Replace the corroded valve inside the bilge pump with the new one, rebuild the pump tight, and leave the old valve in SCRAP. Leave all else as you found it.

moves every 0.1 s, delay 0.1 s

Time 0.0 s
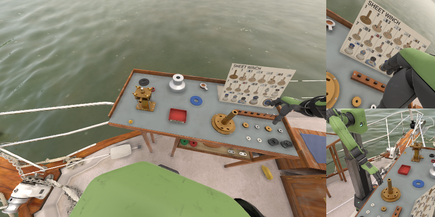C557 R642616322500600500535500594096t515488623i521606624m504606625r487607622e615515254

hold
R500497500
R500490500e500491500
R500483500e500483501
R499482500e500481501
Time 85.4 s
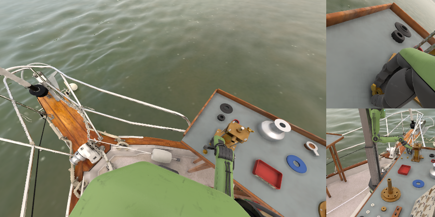C557 R584686301500600500550500587009t515532624i524556625m506555625r490543556e551630209

hold
Rt500507498i499496499m500497499
Rt500502500i500499500m500499500
Rt500499500i500501500m500501500
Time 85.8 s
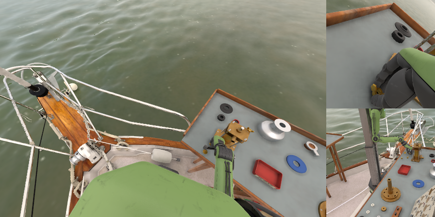C557 R584686301500600500550500587009t515531624i524556625m506555625r490543556e551630210

Rt500498500i500503500m500502500
Rt500497500i500504500m500503500
Rt500495500i500505500m500504500
Rt500489500i500513500m500514500r500498504
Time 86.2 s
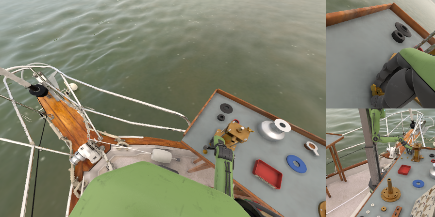C557 R584686301500600500550500587013t515530624i524559625m506558625r490543556e551630209

Rt500488500i500514499m500516499r500499505
R500501500t500489500i500514499m500514499r500500507
Rt499493500i500507500m500505500r500499506
Ri500499501m500498501r500499505
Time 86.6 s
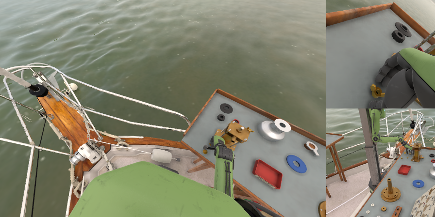C557 R584686301500600500550500587039t515519624i524574624m506574624r490542562e551630210

Ri500496501
R500499499t500502501i500498501m500498501r500499502
R500492499t500505501i500497500m500498500
R499483500
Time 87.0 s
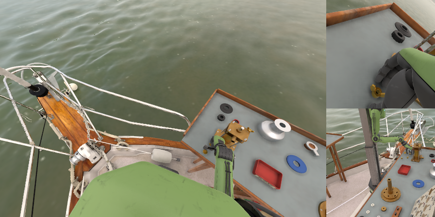C557 R584685301500600500550500587039t515517624i524572626m506571626r490540566e551630209

R496473500500499499500t500505500
R493465500500498499500t500505499i500497499m500498499r500500499
R492456499t500503500i500499500m501500500r500501500
R493450499501500500500t500501500m500501500
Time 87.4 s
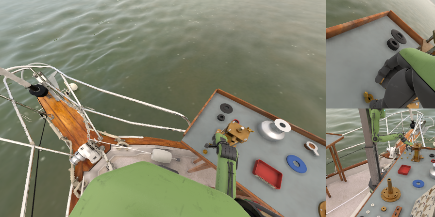C557 R582673301501600500549499587031t515523624i524569625m506569625r490540566e551630208

R501447498501504500500m500501500
R510447498501508500500
R521449499501511499500
R528453501501514499500r500499500
